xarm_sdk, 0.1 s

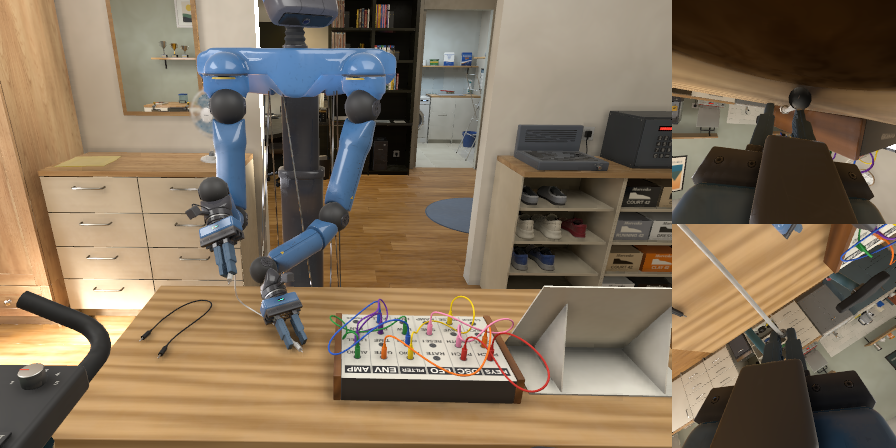R 595 -123 1005, 70 27 -66, 4 91 41, 10. L 607 33 818, 74 45 -50, -52 85 0, 28. Base. Camera 1522 129 1469, -94 0 -35, 0 100 1
right.set_servo_cartesian([595.2, -123.3, 1005.4, 147.9, 38.6, 156.0])
right.set_gripper_position(94)
left.set_servo_cartesian([607.0, 33.4, 818.1, -179.9, 60.1, -148.6])
left.set_gripper_position(253)
base.move(0.0, 0.0, 0.0)

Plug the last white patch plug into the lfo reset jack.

right.set_servo_cartesian([595.4, -123.3, 1005.1, 147.9, 38.6, 156.0])
right.set_gripper_position(2)
left.set_servo_cartesian([606.2, 33.1, 816.8, -179.8, 60.0, -148.6])
left.set_gripper_position(0)
base.move(0.0, 0.2, 0.0)
